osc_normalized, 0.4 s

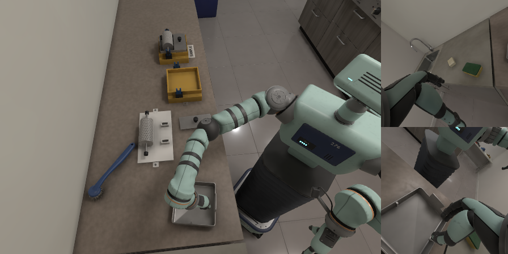R 537 -230 142, 16 -20 -97, -60 76 -25, 35, tips 13 15 104, 17 63 105, 3 63 105. L 426 101 258, 0 1 -100, -99 -14 0, 81, tips 13 10 103, 18 -89 104, 3 -89 105. Base. Camera 674 -125 950, -40 -36 -84, -66 75 -1

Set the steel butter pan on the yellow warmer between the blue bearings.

[-0.362, 0.217, -0.033, 0.004, -0.001, -0.012, 0.12, 0.000, 0.000, 0.000, 0.000, 0.000, 0.000, 0.000, 0.000, 0.000, -0.002, 0.000, 0.001, 0.000, 0.000, 0.000, -1.00, 0.000, 0.000, 0.000, 0.000, 0.000, 0.000, 0.000, 0.000, 0.000, 0.000, 0.000, 0.000]
